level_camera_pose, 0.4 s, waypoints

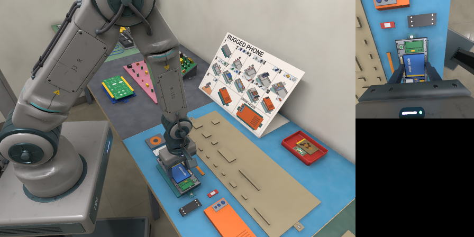R 2 672 473, 3 100 2, -84 3 -53, 58. Base. Camera 1523, 0 68 74, 100 0 0
R501668368503600502416503447058 B500500500

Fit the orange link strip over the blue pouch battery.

R501667368503600502416504447068
